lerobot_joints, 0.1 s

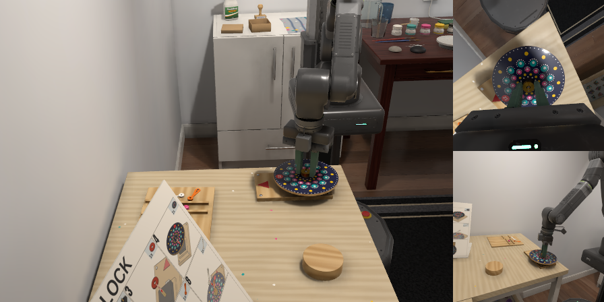R joints 13 42 100 -1 38 -164, 470 -173 54, 0 1 -100, 46 89 0, 24. Torso joints 461. Camera 1432 -363 686, -86 -1 -51, 1 100 -3
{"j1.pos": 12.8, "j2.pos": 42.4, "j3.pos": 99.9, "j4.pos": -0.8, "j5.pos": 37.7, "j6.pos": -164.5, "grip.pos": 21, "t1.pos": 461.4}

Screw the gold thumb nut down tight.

{"j1.pos": 12.8, "j2.pos": 42.4, "j3.pos": 100.0, "j4.pos": -0.6, "j5.pos": 37.6, "j6.pos": -152.2, "grip.pos": 17, "t1.pos": 461.4}
